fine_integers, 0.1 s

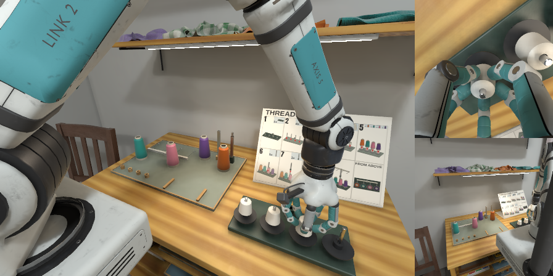R 429 -351 86, -1 -1 -100, 100 0 -1, 29, tips 0 -22 147, 20 -6 146, 12 18 146, -14 20 146, -23 -7 147. Base. Camera 11 -301 490, 80 43 -42, 46 -89 -3
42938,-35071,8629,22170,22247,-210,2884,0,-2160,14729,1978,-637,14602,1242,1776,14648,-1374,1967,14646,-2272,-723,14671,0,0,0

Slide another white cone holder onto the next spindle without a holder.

42898,-35077,8527,22168,22244,-209,1484,0,-2060,14729,1878,-637,14602,1242,1676,14648,-1374,1867,14646,-2172,-723,14671,-6,-6,-1
